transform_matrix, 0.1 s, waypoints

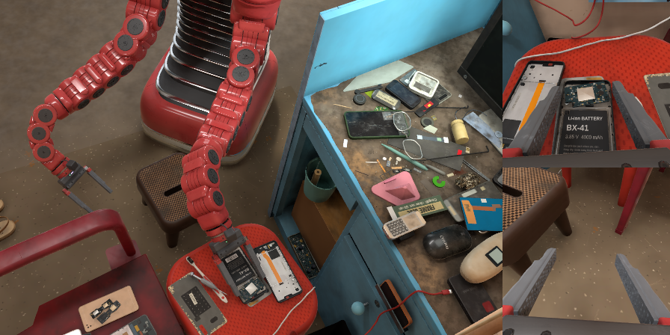R 656 -125 4, 12 79 -60, 98 -20 -6, 80. L 823 435 264, 45 71 -55, 84 -54 0, 69. Camera 1273 486 1534, -52 -11 -85, -35 93 9
right matrix: 0.172 0.977 0.123 0.656 0.581 -0.202 0.789 -0.125 0.795 -0.065 -0.603 0.004; gripper: 0.080
left matrix: 0.294 0.844 0.448 0.823 0.462 -0.536 0.707 0.435 0.837 0.000 -0.548 0.264; gripper: 0.069

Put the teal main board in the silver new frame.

right matrix: 0.172 0.977 0.124 0.656 0.581 -0.202 0.788 -0.125 0.796 -0.064 -0.602 0.005
left matrix: 0.293 0.858 0.421 0.822 0.479 -0.513 0.712 0.437 0.827 -0.007 -0.562 0.260
